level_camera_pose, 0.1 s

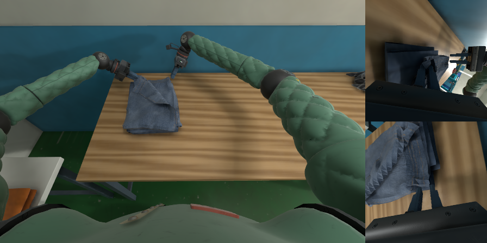R -58 600 755, -43 84 -31, -8 31 95, 20. L -262 606 736, 78 62 7, 62 -79 5, 7. Base. Head 0 54. Camera 1495, 0 82 57, 100 0 0
R486650439457584469492531595020 L435652434578562507562421505007 B500500500 E500500

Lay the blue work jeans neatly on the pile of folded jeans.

R492645437462589475494525597027 L434652434578562507562421505004 E501500
